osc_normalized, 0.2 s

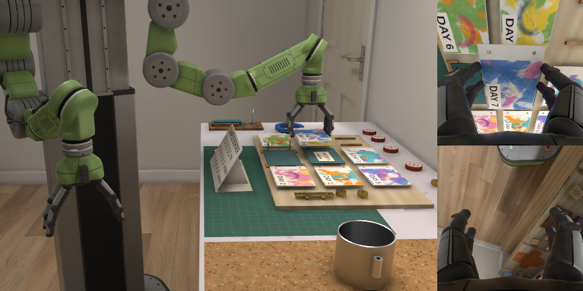R 404 -139 30, 0 0 -100, 0 100 0, 126, tips 18 -74 147, 18 74 147, -18 74 147, -18 -74 147. L 223 602 79, 0 2 -100, 45 89 2, 96, tips 18 57 147, 18 -54 147, -18 -55 147, -18 57 146. Base. Camera 1339 -315 490, -84 45 -31, 47 88 0

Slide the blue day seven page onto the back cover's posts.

[0.000, 0.000, 0.000, 0.000, 0.000, 0.000, -1.00, 0.000, 0.000, 0.000, 0.000, 0.000, 0.000, 0.000, 0.000, 0.000, 0.000, 0.000, 0.000, 0.057, -0.269, -0.003, 0.000, 0.000, 0.000, -0.28, 0.000, 0.000, 0.000, 0.000, 0.000, 0.000, 0.000, 0.000, 0.000, 0.000, 0.000, 0.000, 0.000, 0.000, 0.000]
